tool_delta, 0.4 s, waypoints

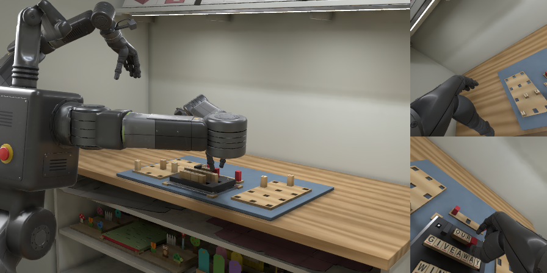R 47 388 1495, 1 100 3, 68 -3 73, 16, tips 15 25 124, 15 68 126, 7 44 69, -10 40 62, -22 40 56. L -266 121 1676, 0 100 0, -47 0 -88, 96, tips 15 12 123, 21 -106 124, 4 -106 125, -13 -107 122, -28 -104 102. Base. Camera 466, 0 19 98, 100 -2 0

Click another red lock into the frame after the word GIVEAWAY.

R483540490500500500501t500500500i500500500m499500505r500500503l500500503 L500500500500500500500 B501500500
